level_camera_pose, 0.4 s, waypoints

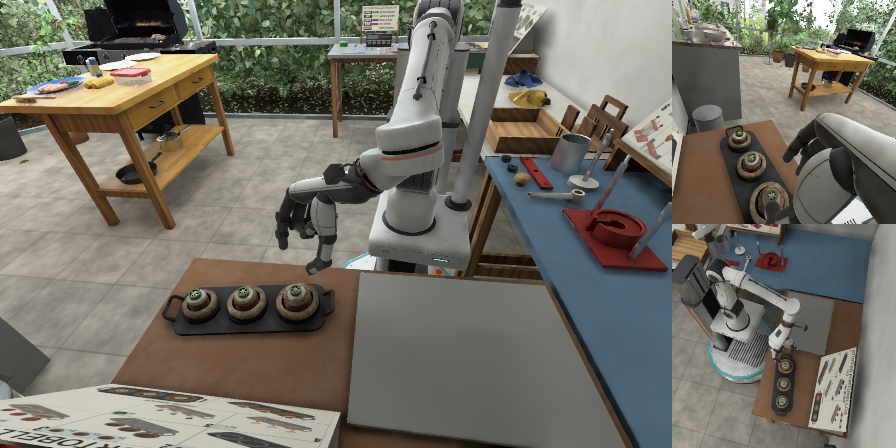R -86 415 427, -32 91 -27, -65 0 76, 44, tips 21 22 171, 21 113 176, 9 62 105, -14 57 94, -30 56 84. Camera 580, -2 63 78, 100 3 0
R479604357468591473435500576044t500500500i500500500m500500500r500500500l500500500

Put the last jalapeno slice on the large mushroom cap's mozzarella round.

R498596357471591470427499569059t503489506i500509502l500500499
